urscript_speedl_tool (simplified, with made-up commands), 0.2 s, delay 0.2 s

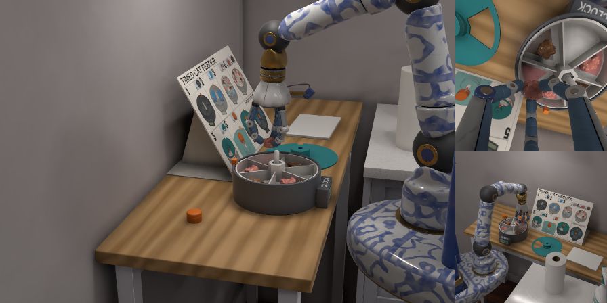R 96 515 1441, -3 100 2, -46 1 -89, 28, tips 0 -22 146, 19 11 146, -19 11 146. Base. Camera 641, -1 36 93, 100 2 0

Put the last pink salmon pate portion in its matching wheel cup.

speedl(in_tool([0.000, 0.000, 0.000, -0.03, 0.00, 0.00]), a=5)
rq_move(230)
set_thumb([0.000, 0.000, 0.000])
set_index([0.009, 0.001, 0.004])
set_middle([0.000, 0.000, 0.000])
set_base([0.000, 0.000, 0.00])
